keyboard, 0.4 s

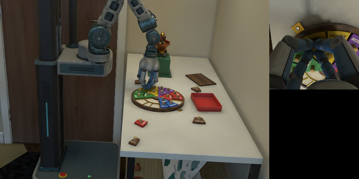R 107 740 1756, -5 100 -5, 83 2 -55, 7, tips 0 -13 157, 13 0 157, 0 13 157, -13 0 158. Base. Camera 783, 2 40 92, 100 -6 0

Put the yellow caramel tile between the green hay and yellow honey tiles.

> f2 x2 thumb 0 -13 6 index 19 0 10 middle 0 18 10 ring -20 0 11
